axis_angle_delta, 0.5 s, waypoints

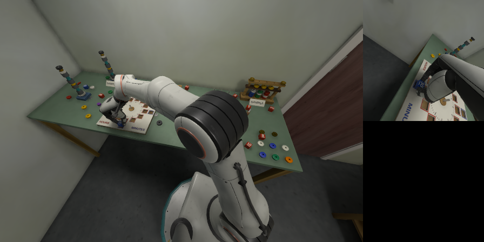R 234 678 834, 0 0 -100, -21 98 0, 9, tips 23 45 176, 23 86 178, 9 64 89, -14 61 80, -31 60 72. Base. Head 24 54. Camera 7 188 1404, 54 24 -81, 41 -91 0

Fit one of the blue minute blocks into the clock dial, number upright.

position: -0.1 0.4 -1.1; gripper: 0.0; thumb: 0.1 1.5 -0.4; index: 0.2 -1.3 -0.4; middle: 0.0 0.0 0.0; ring: 0.0 0.0 0.0; little: 0.1 0.0 0.0
